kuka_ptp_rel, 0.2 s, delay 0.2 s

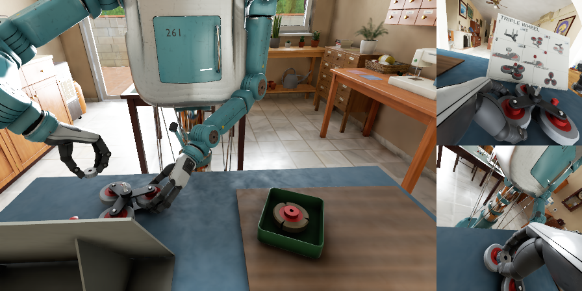R joints 54 48 -68 79 103 -84 -104, 395 -263 115, 0 1 -100, -59 80 0, 23, tips 15 25 124, 23 63 126, 6 64 125. L joints 9 -2 -45 72 -8 -15 80, 405 -128 27, 9 -82 -57, -99 -12 1, 72, tips 15 -5 124, 24 -91 126, 6 -92 125. Torso joints 415. Base. Camera 904 -17 437, -87 12 -48, 14 99 -1

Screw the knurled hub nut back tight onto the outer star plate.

R: PTP_REL {A1 2.54, A2 -6.62, A3 -1.73, A4 -4.74, A5 -2.04, A6 -3.95, A7 -3.93}
R: GRIP(8.2)
R: SET_middle({middle_x 0.0, middle_y 1.0, middle_z 0.0})
L: GRIP(56.6)
